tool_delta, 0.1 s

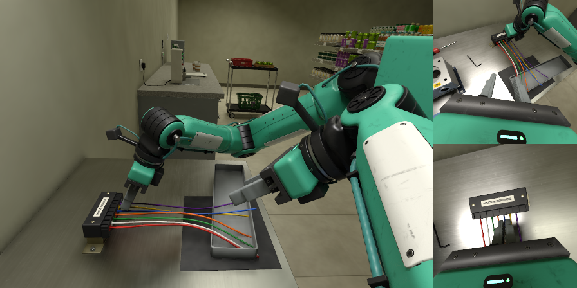R -190 376 536, -41 91 -5, -8 1 100, 4. L 59 220 362, -62 67 42, 56 0 83, 40. Camera 441, 2 37 93, 100 -6 0

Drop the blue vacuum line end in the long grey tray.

R500500503500500500503 L500500500
